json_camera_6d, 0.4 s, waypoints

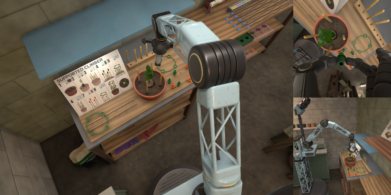R 79 -226 1118, 3 43 90, 22 -88 41, 19, tips 0 -24 159, 30 106 170, 0 19 160, -30 106 171. Base. Camera 2051, -3 -43 -90
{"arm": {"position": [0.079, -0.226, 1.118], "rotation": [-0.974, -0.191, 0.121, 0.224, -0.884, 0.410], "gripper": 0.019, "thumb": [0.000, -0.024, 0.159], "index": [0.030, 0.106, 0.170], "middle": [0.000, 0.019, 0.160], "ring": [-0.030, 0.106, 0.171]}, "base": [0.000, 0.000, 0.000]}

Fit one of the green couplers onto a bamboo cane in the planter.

{"arm": {"position": [-0.006, -0.208, 1.084], "rotation": [-0.974, -0.189, 0.122, 0.223, -0.882, 0.416], "gripper": 0.005, "thumb": [0.000, -0.012, 0.152], "index": [0.030, 0.102, 0.173], "middle": [0.000, 0.000, 0.150], "ring": [-0.030, 0.102, 0.172]}, "base": [0.000, 0.000, 0.000]}
